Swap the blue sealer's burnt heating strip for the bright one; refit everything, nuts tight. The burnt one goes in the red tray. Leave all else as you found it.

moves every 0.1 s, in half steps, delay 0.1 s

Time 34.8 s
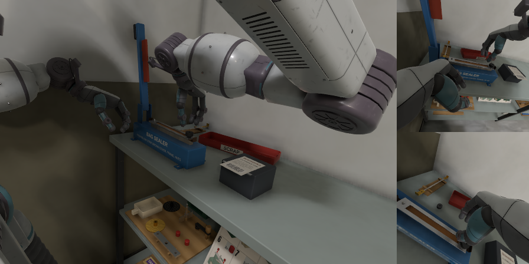C517 R499547440500600502572499569034t521530653i534584654m509585654e564505343 L438554433553570452441489420030t521467653i530417655m506417655e322536352

R501502464497540500500
R501502464497538500500e476526511
R499504468496534498500e493492520
R500508473496530498500e516444538
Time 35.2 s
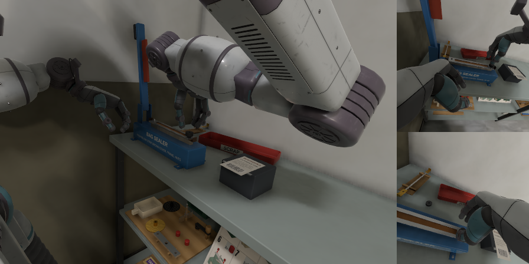C517 R499547433499600501588500548034t521530653i534584654m509585654e561509344 L438554433553570452441489420030t521467653i530417655m506417655e322536352

R500510483497520500500e522436536
R503510490497512500500e513462520
R501506494e502490509
hold
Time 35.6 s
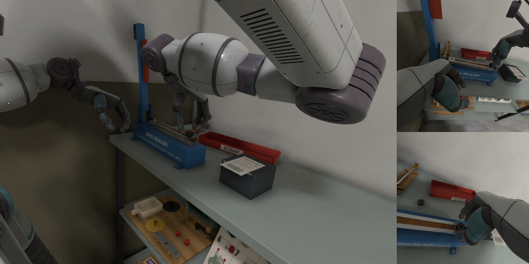C517 R500548431500600501593499538034t521530653i534584654m509585654e563500349 L439554433553570452441489420030t521467653i530417655m506417655e322536352

hold
hold
hold
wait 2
R498504501e504492505
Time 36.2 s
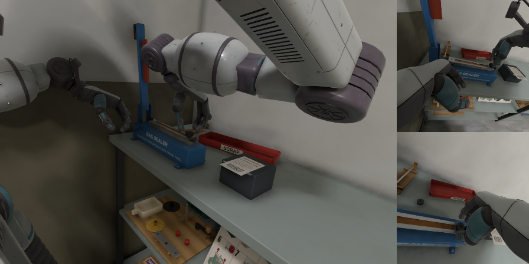C517 R499548431500600500592500538034t521530653i534584654m509585654e563501349 L438554433553570452441489420030t521467653i530417655m506417655e322536352

R498508501e506484508
R498514501e506480508
R500518500e505482506
R500518500e505482506
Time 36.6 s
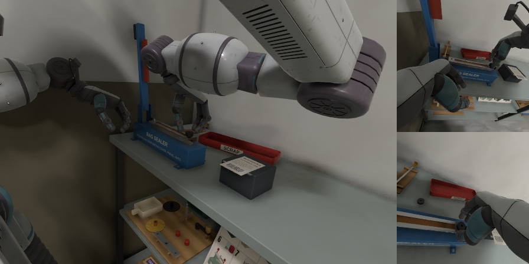C517 R499551431500600500592500538034t521530653i534584654m509585654e564497350 L439554433553570452441490420030t521467653i530417655m506417655e322536352

R500514500e506482508
hold
hold
hold
